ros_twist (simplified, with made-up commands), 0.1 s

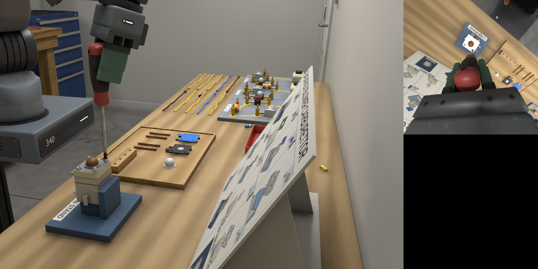R 430 -242 1085, -22 -20 -95, -65 76 -1, 32. Base. Camera 707 -832 1221, -18 92 -36, 98 20 1

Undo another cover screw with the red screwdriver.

twist: {linear: {x: -0.027, y: 0.012, z: 0.001}, angular: {x: 0.02, y: 0.00, z: 2.15}}
gripper: {position: 0.000}
cmd_vel: {linear: {x: 0.000, y: 0.000}, angular: {z: 0.00}}
